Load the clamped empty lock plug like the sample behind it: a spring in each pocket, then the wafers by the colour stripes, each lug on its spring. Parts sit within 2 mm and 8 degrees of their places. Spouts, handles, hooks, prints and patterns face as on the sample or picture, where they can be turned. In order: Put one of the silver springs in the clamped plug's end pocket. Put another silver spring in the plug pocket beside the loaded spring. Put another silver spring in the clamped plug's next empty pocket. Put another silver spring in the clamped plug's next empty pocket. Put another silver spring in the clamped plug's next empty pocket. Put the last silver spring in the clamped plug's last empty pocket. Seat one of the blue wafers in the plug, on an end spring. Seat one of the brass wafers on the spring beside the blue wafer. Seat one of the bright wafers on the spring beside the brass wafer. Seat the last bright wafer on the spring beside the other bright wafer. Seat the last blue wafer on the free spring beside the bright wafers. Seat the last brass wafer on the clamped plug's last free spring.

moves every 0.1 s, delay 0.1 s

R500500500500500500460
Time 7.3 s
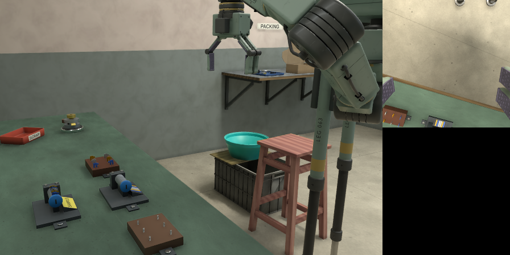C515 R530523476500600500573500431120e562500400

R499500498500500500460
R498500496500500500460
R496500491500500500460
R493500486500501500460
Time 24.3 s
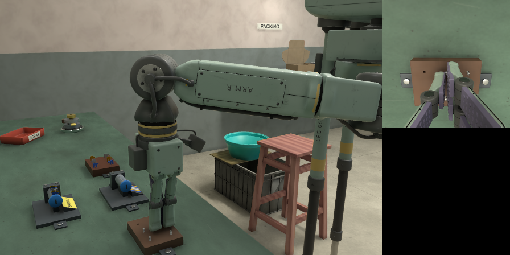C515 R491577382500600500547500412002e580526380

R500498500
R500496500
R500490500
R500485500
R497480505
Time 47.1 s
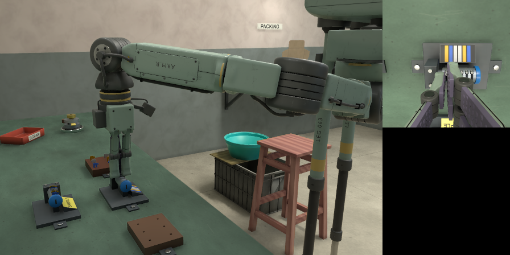C515 R465570424499600500547500412002e551522400

R500500500500500500503
hold
R500499500
R500498500
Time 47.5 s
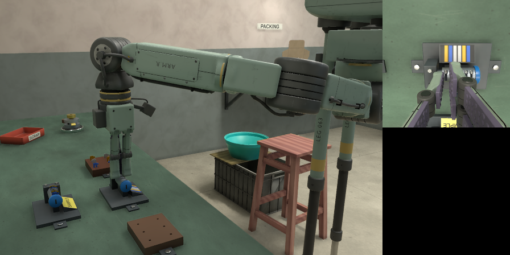C515 R465570424499600500547500412008e551522400

R500496501500495500500
R499493502500488500500
R498492506500474500500
R496493511500459500500
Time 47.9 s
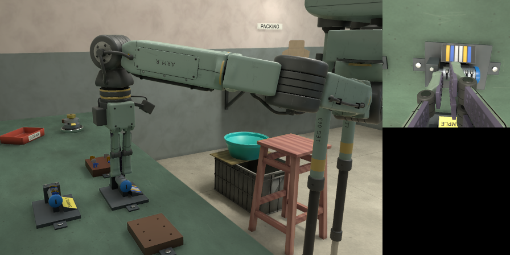C515 R465569425499600500554500416008e551521400

R495495516500448500500
R493496520501442500500
R493497524501440500500
R491498527500439500500
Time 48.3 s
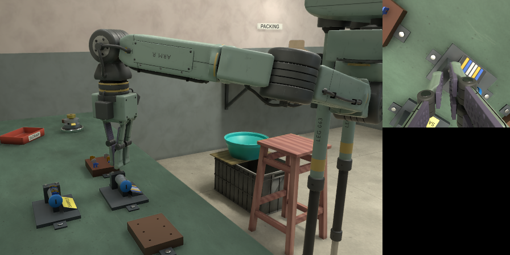C515 R463566431499600500595501469008e548518404

R491500529500441500500
R490501531500441500500
R490502532500440500500
R490503531500440500500
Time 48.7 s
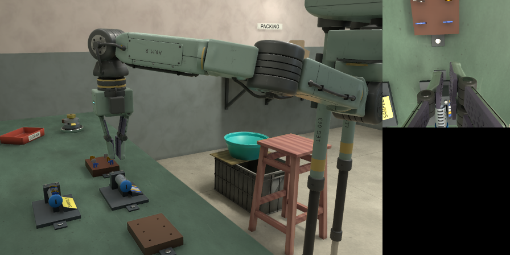C515 R459566443500600500585500553008e543515411

R491505527500440500500
R493507523501440500500
R495509518500443500500
R496511513500447500500
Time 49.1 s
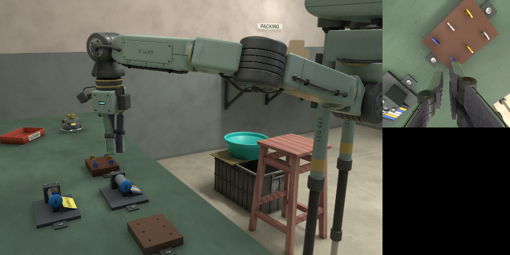C515 R455568455500600500515500599008e538514420

R497512507500460501500
R499511502500475501500
R500508500500488500500
R500505500
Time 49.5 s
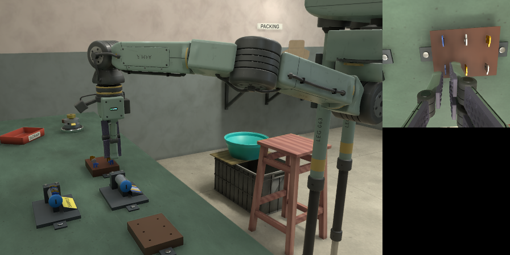C515 R454573458500600500456500590008e537514422

R500504500500499500500
hold
hold
R500500500
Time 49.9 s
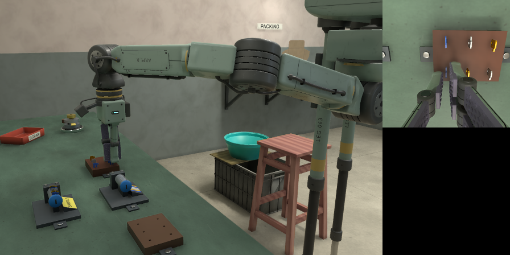C515 R454574458500600500453500588008e536515422

hold
hold
R500500500500500500492
hold
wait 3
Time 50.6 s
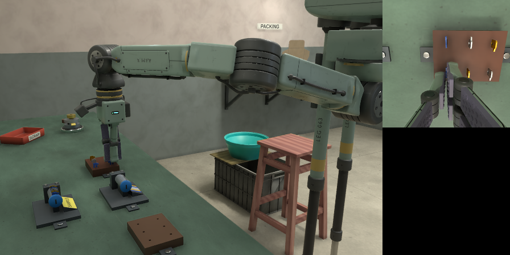C515 R454574458500600500453500588001e536515422

hold
hold
R500499500
R500496500
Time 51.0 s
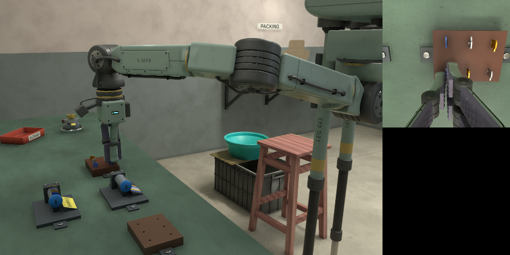C515 R454574458500600500453500588000e536515422

R500492500
R500489500500502500500
R500486500500508500500
R501484499500518500500
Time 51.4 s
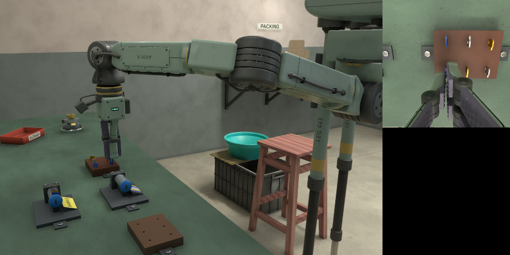C515 R454572458500600500454500589000e537514422

R502482493500532500500
R504483485500545500500
R507487477500554500500
R510492472500557499500
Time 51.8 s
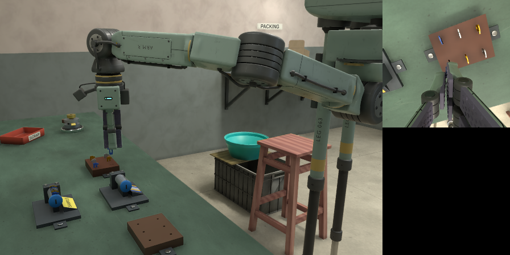C515 R455564455500600500496500600000e538512421

R511494467500558499500
R511495464500559500500
R512497462500559500500
R512499463500559500500
